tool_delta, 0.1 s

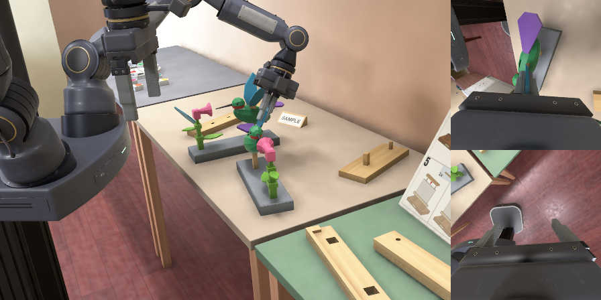R -159 233 792, 0 100 0, -17 0 -99, 110. L 54 461 1294, -46 82 -34, 83 53 16, 4. Base. Camera 633, -4 39 92, 99 10 0

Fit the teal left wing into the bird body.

R500500500500500500500 L501502502501499500496 B500500500
